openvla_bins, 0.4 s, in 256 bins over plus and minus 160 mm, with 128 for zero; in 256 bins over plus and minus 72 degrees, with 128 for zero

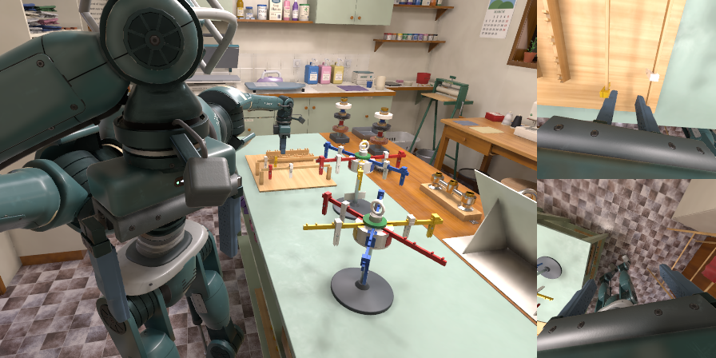R -86 89 317, -3 90 44, -70 30 -65, 110. L 63 -133 1479, -3 90 43, 8 43 -90, 32. Base. Camera 1511, 3 -90 -44

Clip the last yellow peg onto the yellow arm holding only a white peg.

128 128 128 128 128 128 255 109 134 161 129 118 123 75 128 128 128
